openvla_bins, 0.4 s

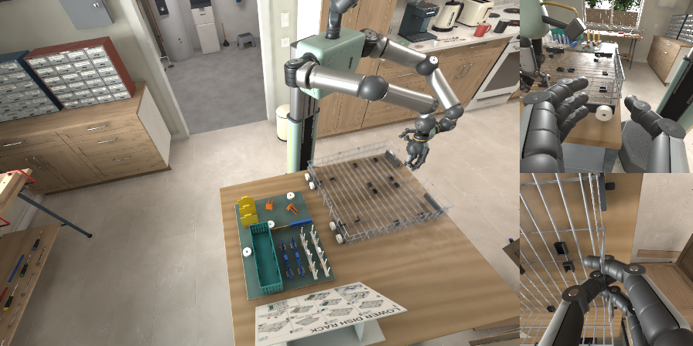R 758 -35 1159, 13 79 60, 97 -23 9, 0, tips 0 8 141, 23 -17 138, 0 16 151, -23 -10 141. L 792 -180 1252, -93 36 1, -26 -71 66, 48, tips 0 34 145, 23 -32 146, 0 -32 147, -23 -32 147. Base. Camera 1014, -10 -66 -75

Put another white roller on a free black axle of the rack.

128 129 129 128 128 128 0 128 109 146 128 128 128 128 156 143 128 135 134 128 128 128 128 128 128 99 128 128 128 128 128 128 128 128 128 128 128 128 128 128 128
